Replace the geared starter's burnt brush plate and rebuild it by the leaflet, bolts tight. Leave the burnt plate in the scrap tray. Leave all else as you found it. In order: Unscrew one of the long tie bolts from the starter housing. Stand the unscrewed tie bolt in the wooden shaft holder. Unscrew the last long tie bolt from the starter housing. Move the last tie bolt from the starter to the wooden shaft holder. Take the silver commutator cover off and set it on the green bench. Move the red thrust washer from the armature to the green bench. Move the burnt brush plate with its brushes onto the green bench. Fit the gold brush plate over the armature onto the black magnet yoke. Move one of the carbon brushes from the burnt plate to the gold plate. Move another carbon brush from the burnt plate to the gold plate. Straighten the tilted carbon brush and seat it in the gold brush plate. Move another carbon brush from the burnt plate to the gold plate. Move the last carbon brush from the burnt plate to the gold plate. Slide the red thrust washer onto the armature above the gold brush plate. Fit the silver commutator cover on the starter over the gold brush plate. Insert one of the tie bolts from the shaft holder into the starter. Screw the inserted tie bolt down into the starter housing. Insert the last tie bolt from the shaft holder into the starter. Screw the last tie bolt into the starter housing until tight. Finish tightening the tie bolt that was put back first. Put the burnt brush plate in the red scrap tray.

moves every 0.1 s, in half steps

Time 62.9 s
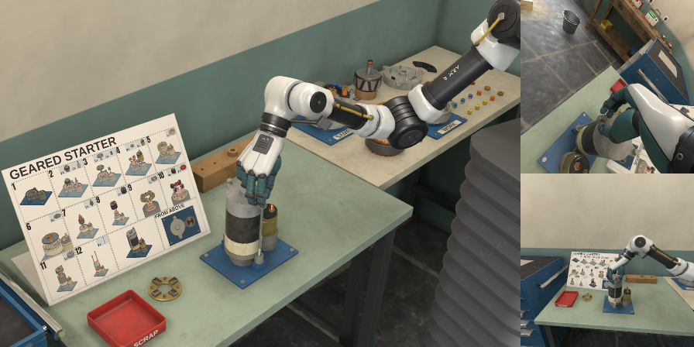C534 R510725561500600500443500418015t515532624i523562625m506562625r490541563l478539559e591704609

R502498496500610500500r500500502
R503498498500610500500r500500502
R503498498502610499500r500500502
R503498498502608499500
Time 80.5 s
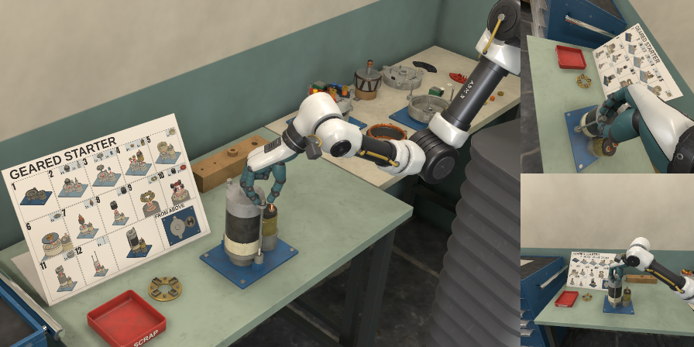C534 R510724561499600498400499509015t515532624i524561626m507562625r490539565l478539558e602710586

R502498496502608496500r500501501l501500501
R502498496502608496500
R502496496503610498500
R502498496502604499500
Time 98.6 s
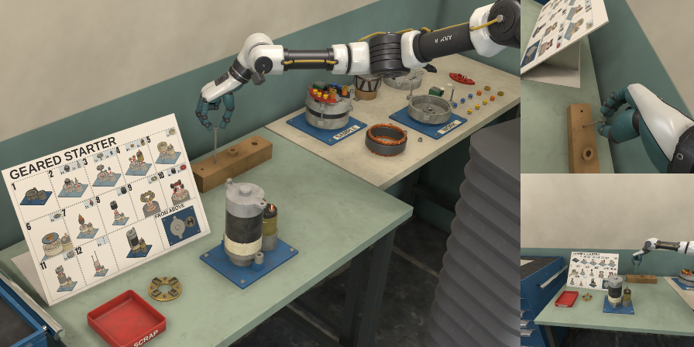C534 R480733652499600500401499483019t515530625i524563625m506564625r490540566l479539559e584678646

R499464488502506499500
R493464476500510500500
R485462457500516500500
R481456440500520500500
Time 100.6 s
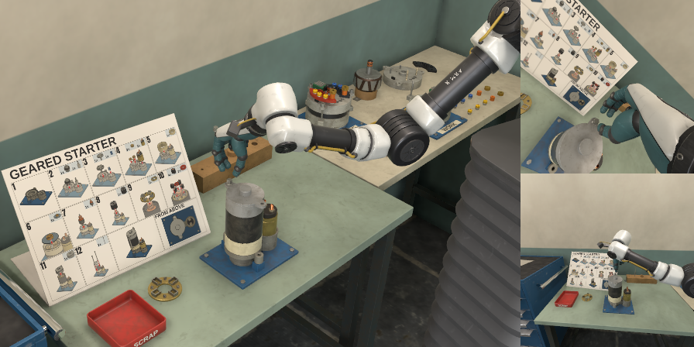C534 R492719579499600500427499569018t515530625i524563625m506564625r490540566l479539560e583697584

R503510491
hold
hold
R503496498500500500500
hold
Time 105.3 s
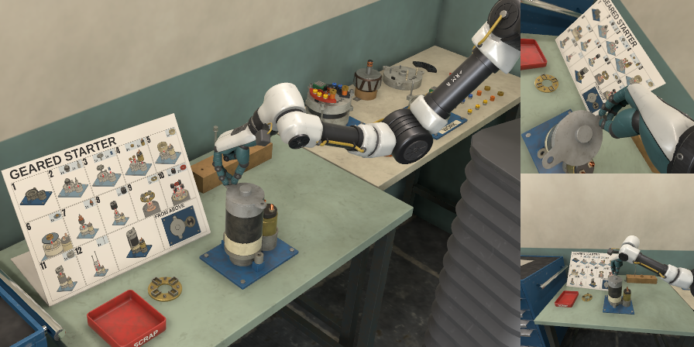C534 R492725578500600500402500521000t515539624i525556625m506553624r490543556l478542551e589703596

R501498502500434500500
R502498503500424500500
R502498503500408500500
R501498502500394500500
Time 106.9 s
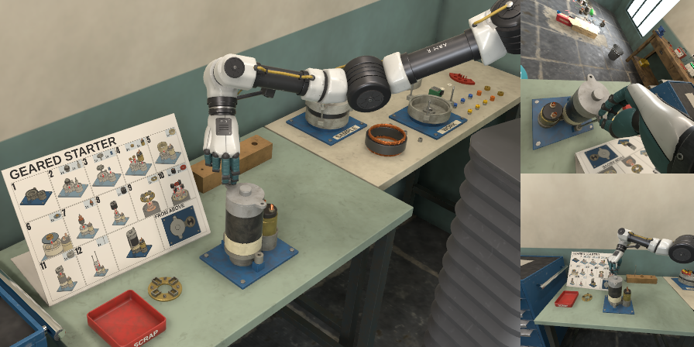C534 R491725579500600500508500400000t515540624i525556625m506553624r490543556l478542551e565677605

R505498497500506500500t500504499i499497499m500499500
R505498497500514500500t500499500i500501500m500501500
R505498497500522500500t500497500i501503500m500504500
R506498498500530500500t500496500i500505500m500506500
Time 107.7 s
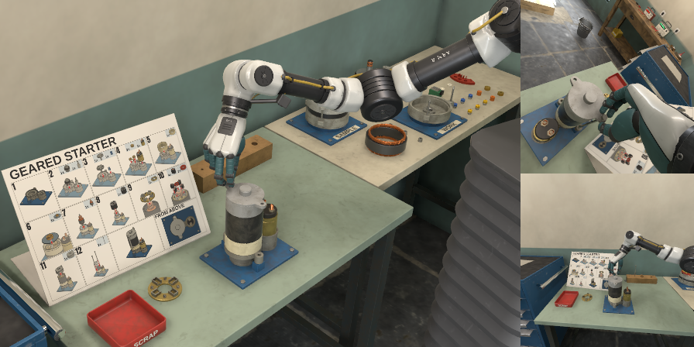C534 R492725579501600500458501409016t514532625i525563625m506563625r490542560l478540554e576690615

R502496496501600502500m500498501r500500504l500500503
R502496496501606502500m500498500r500500502l500500502
R502498496501610502500i499499501r500500502
R502494496499612503500i500496500r500500502
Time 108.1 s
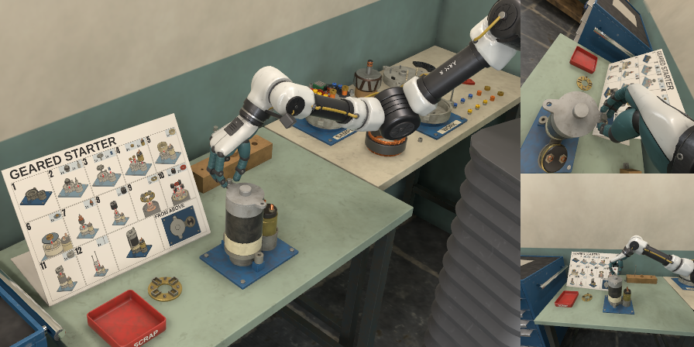C534 R492725579501600500409501459017t515532625i523566626m506562625r490541564l478540558e586700611

R501492494499612503500r500500502l501500501
R501492494501612502500i501497499r500499501
R501494494501614502500t501500500r500499501
R503496493501614502500t504499500l500500501
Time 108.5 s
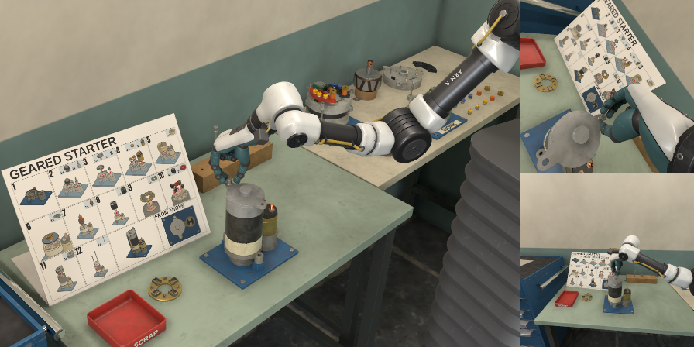C534 R492725579501600500406501535013t511534624i524561625m506562625r490540566l479539559e588702593

R502496492501614502500
R501496494502612499500t504497500
R501496497503604501500
R501496497501596502500t502498501
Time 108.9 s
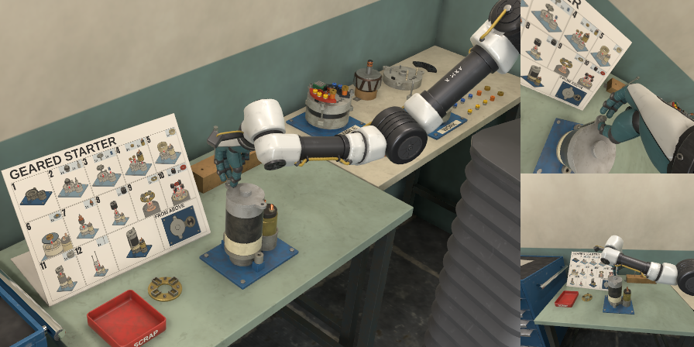C534 R492725578501600500456501590015t516532624i524561625m506562625r490540566l479539560e579691577

R502494499501584502500
R502494499500562500500
R502496499502532499500
R504496499
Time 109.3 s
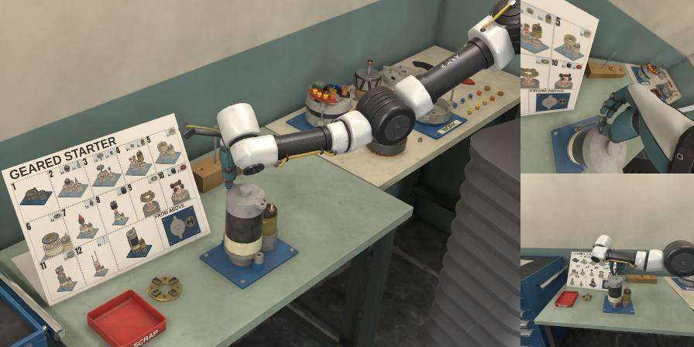C534 R491725578501600500499500600016t516531625i524561625m506562625r490540566l479539560e570677571

Rt499501500
R504496499
Rt498506499i500496500m500496500
R503494498499498503500t499506499m500495500
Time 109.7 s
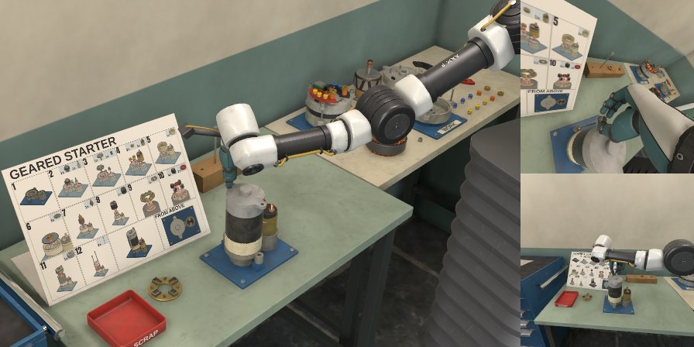C534 R492725578501600500500500600014t516532625i524561625m506561625r490540566l479539560e570677571

R502494496499496503500t499506500i500496500
R503494498499496503500t500499500i500495500m500495500
R503494498501494502500m500498500
R504496499500488500500i500495500m500500499
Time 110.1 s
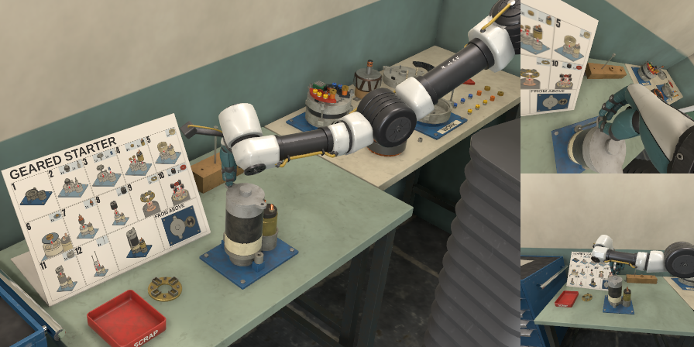C534 R491725578499600500497500600007t515535624i524556626m506556626r490540566l479539560e571679571

R503496498500482500500t500506499i499499499m500498499r500500499
R503496498500472500500t501511497i499497498m500495498r500500497l500500498
R505496497500462500500t501516495i498495497m499493497
R506496498500438500500t501512496r500500497l501500497
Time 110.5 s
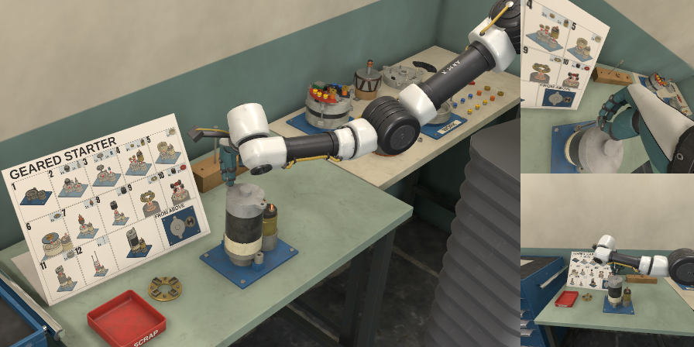C534 R492725578500600500478500598003t515538624i524556625m506556625r490540564l478539558e575685574

R504496499501414502500t500509497r500500497
R506496501501398502500i499493498m500495498r500500497l501501498
R506496501501390502500t500509497r500500497l500500498
R504496502500388500500t500510497i498492497r500500497l500500498
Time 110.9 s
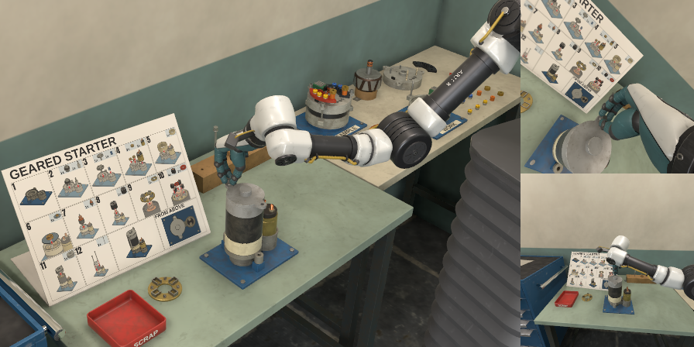C534 R492725578499600500422500563002t515539624i524556625m506555625r490540561l479540555e586700585

R504496502500388500500t501512496m500494498l500500498
R504496502500388500500t501514495i498491496m500494497r500501497l500501498
R504496502500386500500l500501498
R501496502500386500500m500493497l500501498
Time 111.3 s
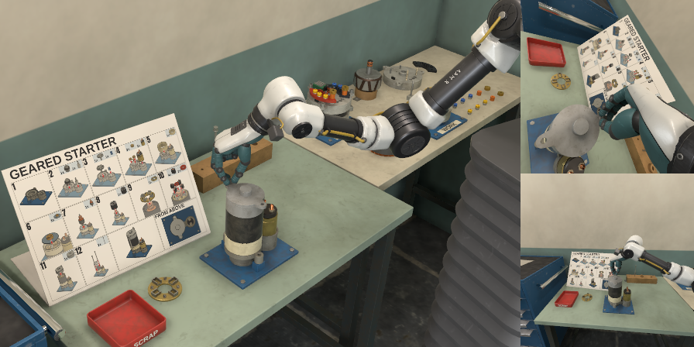C534 R492725578500600500401500489001t515539624i524555625m506555625r491541558l479541553e589703604

R501496502500388500500t500514495r499501499l500501498
R503496501500392500500
R503496501500394500500
R500496500499396498500r500502499
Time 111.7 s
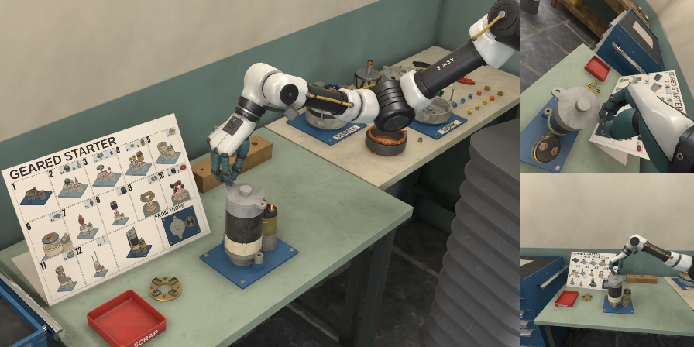C534 R492724579499600501436500423001t515539624i524555625m506554625r490541557l478542551e581695616

R500496500499400498500
R502496499500408500500
R502496499500420500500
R502496499500442500500
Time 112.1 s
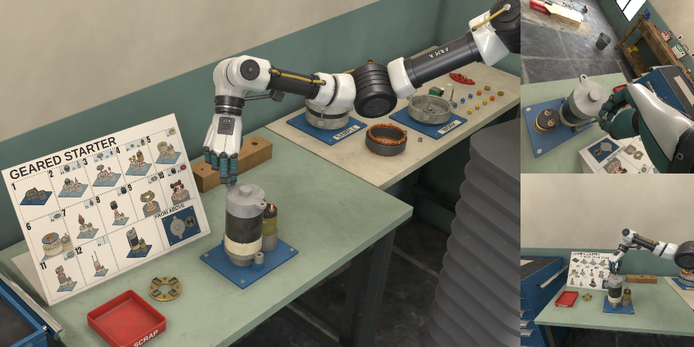C534 R491724579500600500495500400001t515539624i524555625m506554625r490543556l478542551e568681608

R504496499500472500500
R504496499
hold
R504496499501500502500t500510497i498494499m500496498
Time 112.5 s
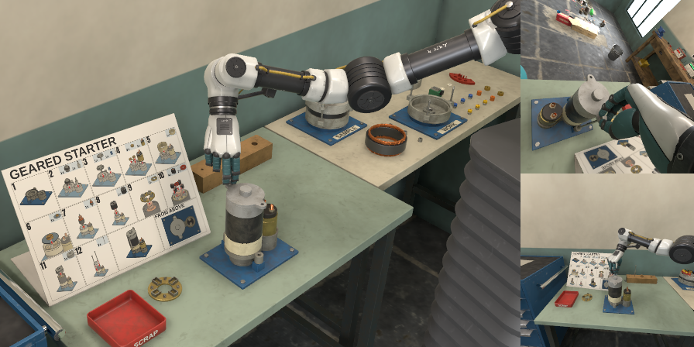C534 R491724579500600500508500400001t515539624i524555625m506554625r490543556l478542551e565677605

hold
Ri498494498
Rt500508497i499495498m500497498
R503496501500502500500t500503499i500498499m500499499
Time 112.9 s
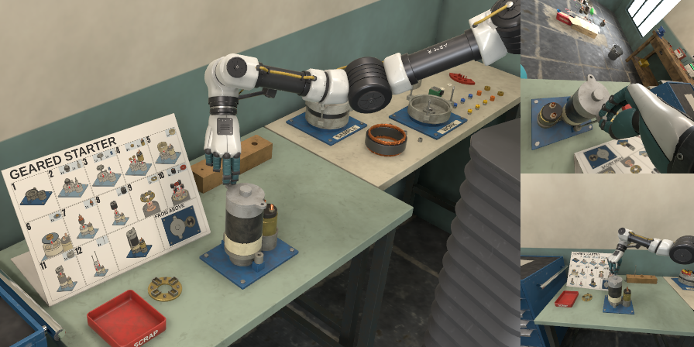C534 R491724579499600500508500400002t515538624i524555625m506554625r490543556l478542551e566678605

R502496499500504500500t500499500i500501500m500501500
R503496498500512500500t500497500i500503500m500503500
R503496498500520500500t500495500i500505500m500505500
R504496499498530501500t500494500i500507500m500507500r500499502l500499501
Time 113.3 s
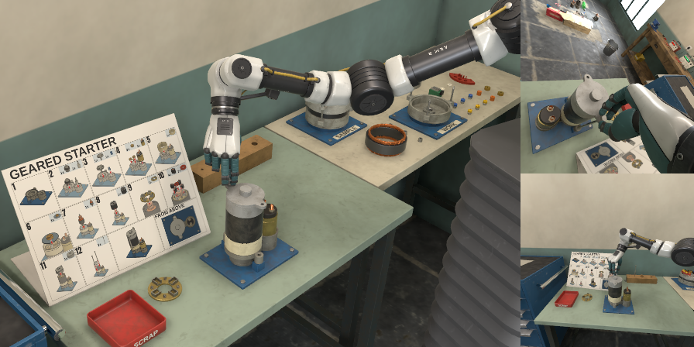C534 R491724579500600500498500400010t515534624i525559625m506558625r490543556l478542551e567680607

R504496499498540501500t500496500i499506500r500498506l501498505
R506498501500560500500t500499500i499502500m500502500r500499504l500499504
R504496499500582500500r500499503l500499503
R506496498500596500500r500498504l501498503
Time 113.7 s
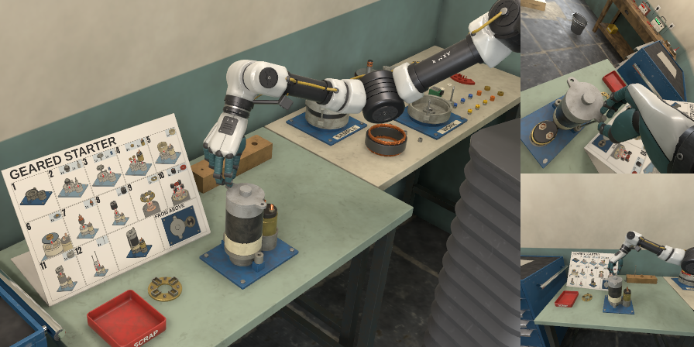C534 R491724579499600500453500412015t515532624i524562625m506562625r490541561l478540555e576690615

R505496497498602501500l501498503
R505498497498606501500
R502498496498606501500r500500502
R501498497499610498500l500501501
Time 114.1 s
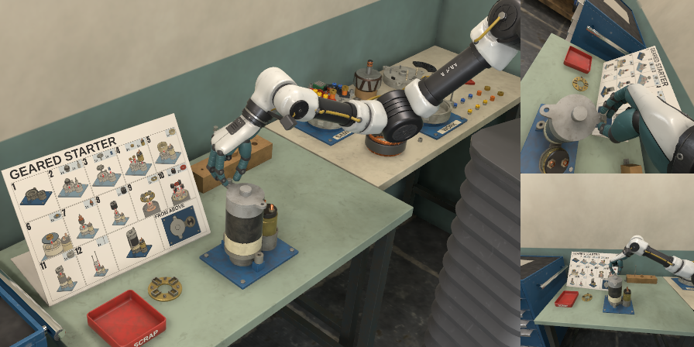C534 R492724579499600499406499466015t515532624i524562625m506562625r490539565l479538558e586700612

R501498497499612498500r500501501
R503498498502614499500r500501501l500501501
R503496498502612499500
R502496496502614499500
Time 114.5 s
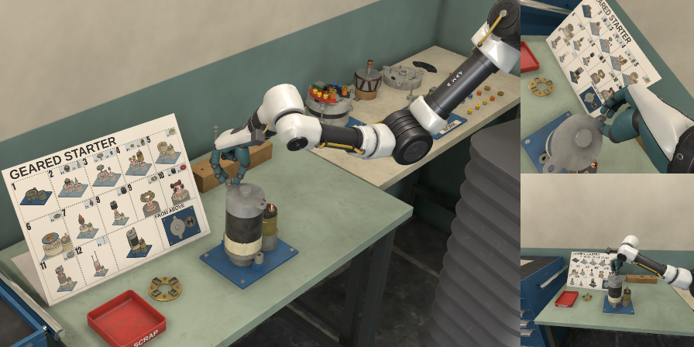C534 R492724579499600499410500543015t515532624i524562625m506562625r490540566l478539559e588703593

R502498496502614499500
R502498496501610497500
R502496496501608497500
R503494498502600499500
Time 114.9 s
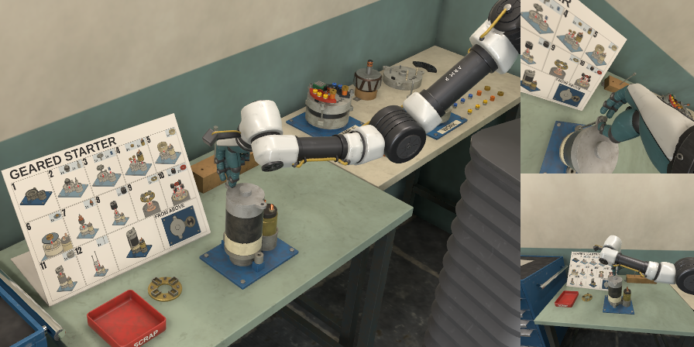C534 R491725578499600499465500594015t515532624i524562625m506562625r490540566l478539559e579692577

R503494498502588499500
R504494499500560500500
R504494499500530500500
R506496501500508500500
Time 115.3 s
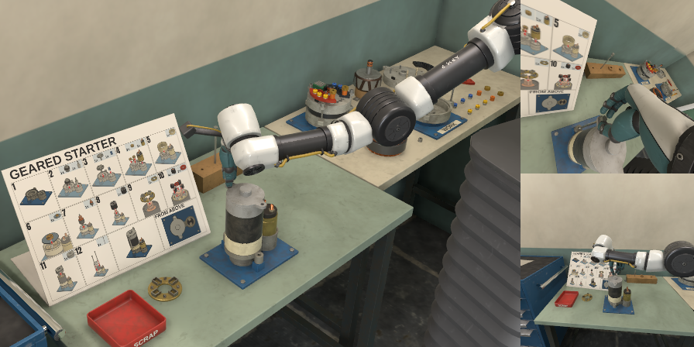C534 R491725578499600500500500600015t515532624i524562625m506562625r490540566l478539559e571678571

hold
hold
R502498499t500504500i500495500m500496501
hold
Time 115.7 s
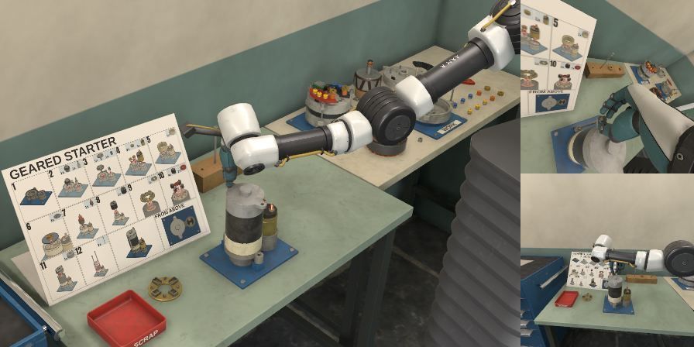C534 R491725578500600500500500600011t515534624i524560626m506560625r490540566l478539559e571678571

R503496498500498500500t500504500i500494500m500495500
R503496498500494500500t500504500i500494500m500494500
R503496498500488500500t500504500i500494500m500494500
R503496498500480500500t500501499i500498499m500499499
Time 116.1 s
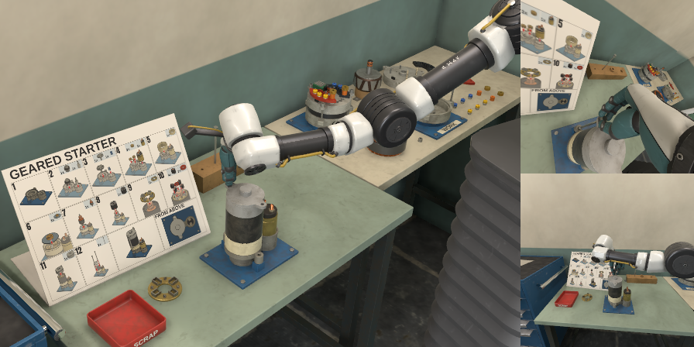C534 R491724578500600500494500600004t515536625i524555626m506556627r490540566l478539559e571679571

R505496497500470500500t500507497i499497498m500497497r500500499
R505498497500460500500t501513495i498494497m499494495r500500497l501500497
R504496499500438500500t501514495i498493497m499492496
R504496499498416501500t500511496r500500497
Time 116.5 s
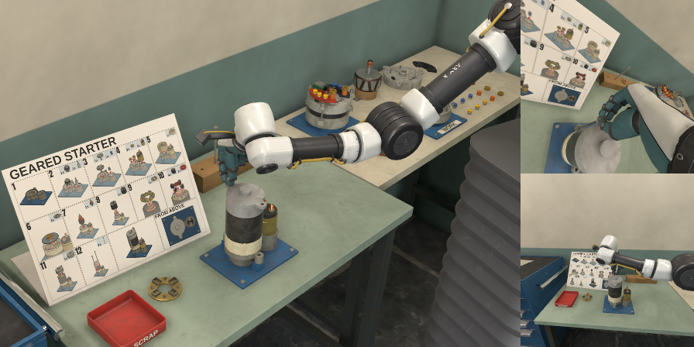C534 R492725578500600500460500592002t516538623i524555625m506557625r490540563l479539557e577688575

R506496501499398503500t500510497m500493497r500500497l501501498
R506496501501390502500l501501498
R506496501501388502500t500511496m500492496r500500497l500500498
R504496502500388500500t500513495i498492497r500500497l500500498
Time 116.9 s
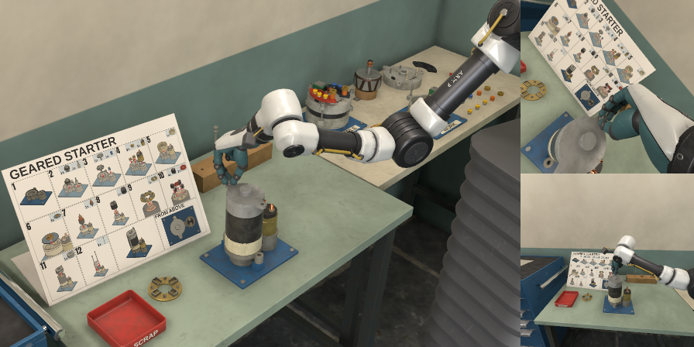C534 R492725578500600500408500539002t516539624i524555625m506556625r490540560l479540554e587701589

R504496502500386500500t500514495m500491496l500500498
R502496503500388500500r500501497l500501498
R502496503500386500500
R502496503500388500500
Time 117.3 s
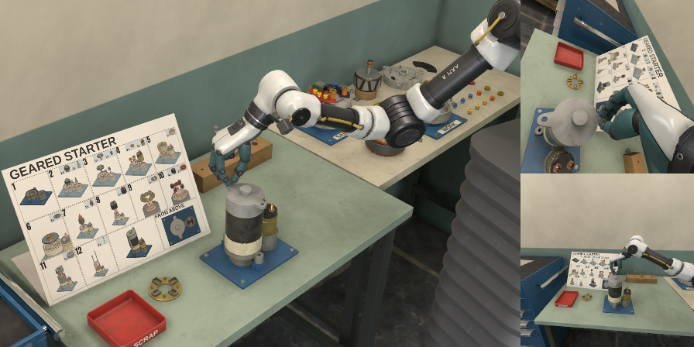C534 R492725579500600500408500461002t516539624i524555625m506557626r491541557l479541552e587702609

R501496502500390500500r499501499l500501499
R501496502499394498500
R499496503499398498500
R499496503499398498500t500513495r500501499
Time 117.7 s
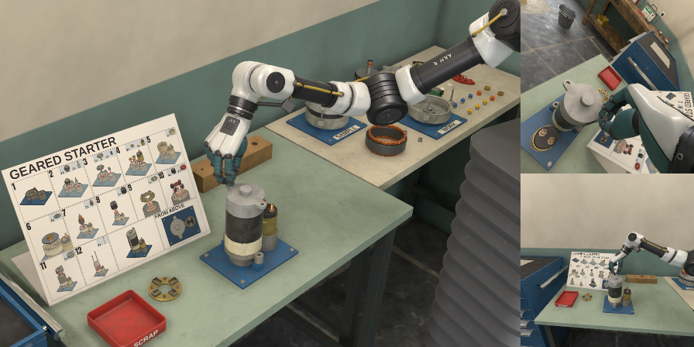C534 R492725579500600500458500409002t516539624i524555625m506556626r490542557l478541551e578692616

R498496501500406500500
R498496501500420500500
R500494500500444500500
R503494501500472500500
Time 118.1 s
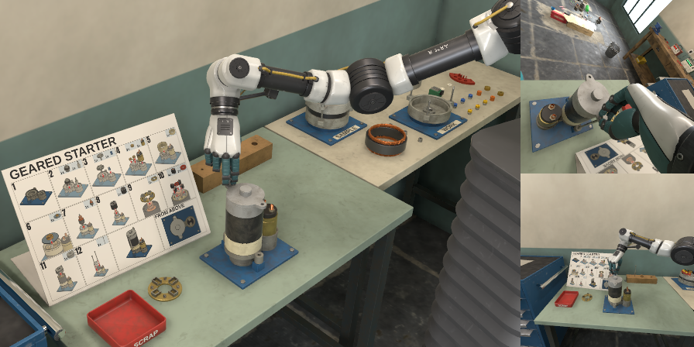C534 R491725579499600500506500400001t516539623i524555625m506556626r490542556l478541551e566679606

hold
R503494501
hold
Rt499510496i498493497m500493496r500501500
R502494499t500504499i499497499m500497499
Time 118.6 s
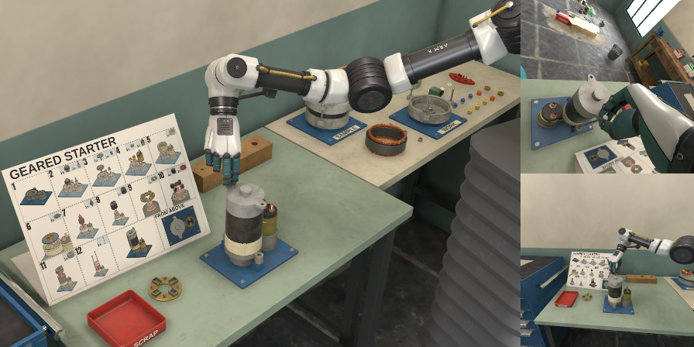C534 R491725579499600500508500400002t516539623i524555625m506556626r490542556l478541551e566678605

R502494499502504499500t500499500i500501500m500501500r500499500
R503494498500512500500t500497500i500503500m500503500r500499500
R503496498500522500500t500496500i500505500m500505500
R503496498500530500500
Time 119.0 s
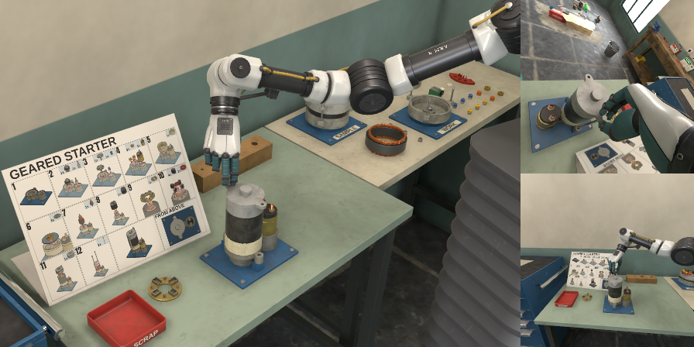C534 R491725579499600500500500400008t516536624i524559625m506558626r490542556l478541551e567680607

R504496499500540500500t500498500
R506498501500562500500i500502500m500502500r500499502l500499502
R506498501500584500500t499498501i500501500r500499506l500498505
R506496498499596498500r500499506l500499504
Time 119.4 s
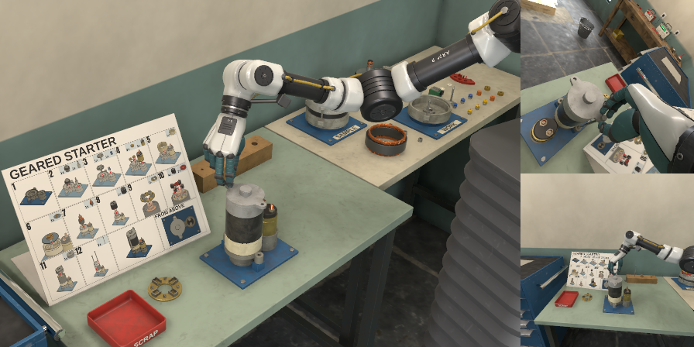C534 R491725579500600501460500409013t516534624i524562625m506562626r490541558l478540553e576690615

R505496497499600498500
R504496495500602500500r500500502l501499503
R502498496500608500500r500500502
R503496498500610500500r500500502l501499503
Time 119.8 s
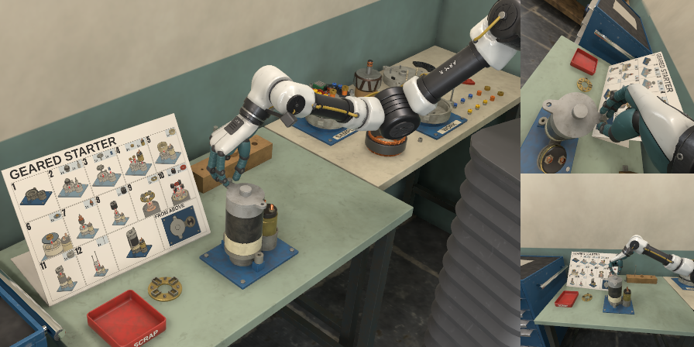C534 R492724579500600500409500458015t515532625i524562625m506562626r490541563l479539557e586700612

R503498498500612500500r500500502
R502498496500612500500r500500502
R502498496502612499500l500500501
R502498496502612499500
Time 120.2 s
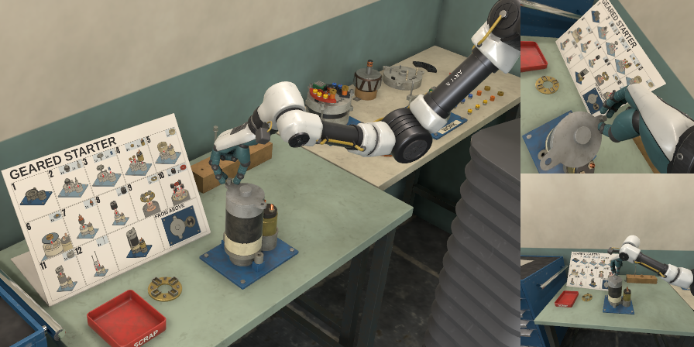C534 R492725578499600499406500534015t515532625i524562625m506562626r490541566l479539559e588703593

R502496496503612498500
R501496497502610499500
R502496499502606499500
R503496498501596497500
